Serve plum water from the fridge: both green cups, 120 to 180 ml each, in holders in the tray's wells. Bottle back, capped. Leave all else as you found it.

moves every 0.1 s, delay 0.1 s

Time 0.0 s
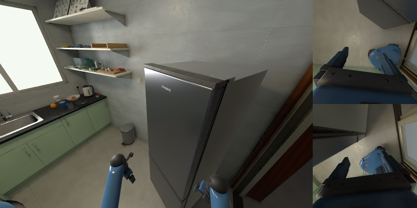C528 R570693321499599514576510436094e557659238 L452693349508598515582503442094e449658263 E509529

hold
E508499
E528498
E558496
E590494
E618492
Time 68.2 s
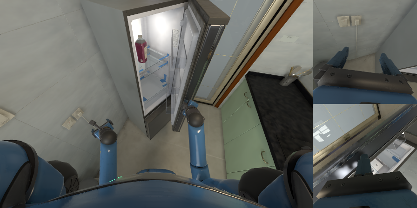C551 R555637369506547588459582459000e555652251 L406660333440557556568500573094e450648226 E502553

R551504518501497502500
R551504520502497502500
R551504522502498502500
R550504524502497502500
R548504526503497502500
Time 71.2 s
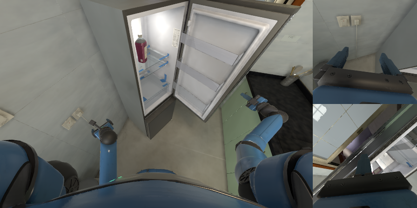C552 R657638385474521594456585470000e606627284 L406660332440557556568500573094e450648224 E502553

hold
hold
hold
R502499498
R501499499
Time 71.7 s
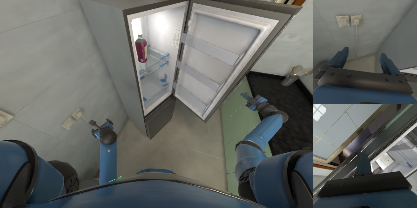C552 R657638385474521594456585469000e607626284 L406660332440557556568500573094e450648223 E502553

hold
hold
hold
B503496501
B507491501
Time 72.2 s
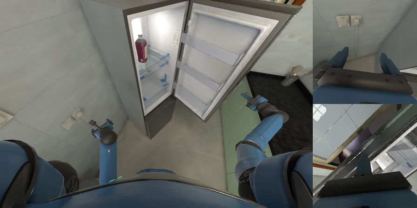C552 R657638385474521594457585469000e607626283 L406660332440557556568500573094e451648223 E502553

B512486502
B516482502
B520477503
B524472504
B528468505
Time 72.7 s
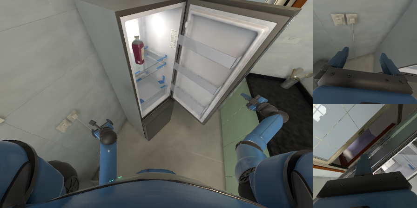C552 R657638385474521594457585469000e606626282 L406660332440557556568500573094e449648222 E502553

B530465505
B532462505
B535459505
B537457506
B539455506
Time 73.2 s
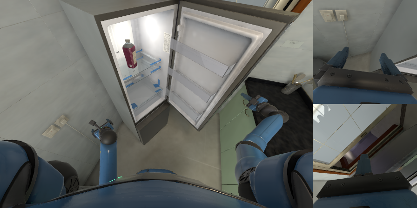C552 R657638385474521594457585470000e605626282 L406660332440557556568500573094e448648221 E502553

B539455506
B539455506
B539455507
B539455506
B537457506
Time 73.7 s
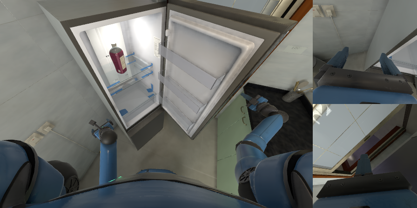C552 R657638385474521594456585469000e604626281 L406660332440557556568500573094e448648221 E502553

B535459506
B533462505
B530465504
B527469505
B523472504
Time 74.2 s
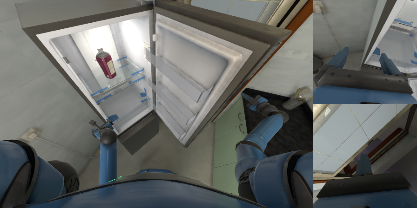C552 R657639385474521594456585469000e605626281 L406660332440557556568500573094e448648221 E502553

B519477503
B516482503
B512487502
B507491501
hold
